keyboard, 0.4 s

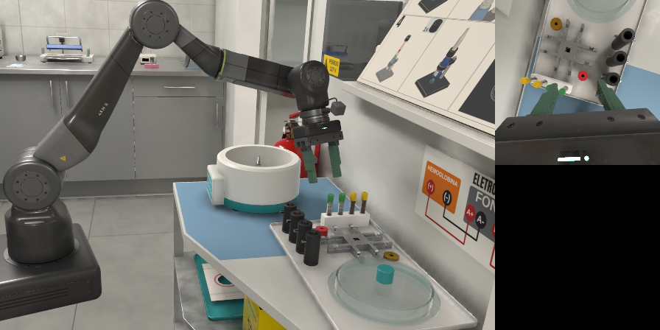R 197 381 1071, 22 94 -28, -82 2 -57, 65. Base. Camera 532, 2 32 95, 100 -5 0

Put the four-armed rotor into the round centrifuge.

> d57 f56 s43 k2 e15 j1
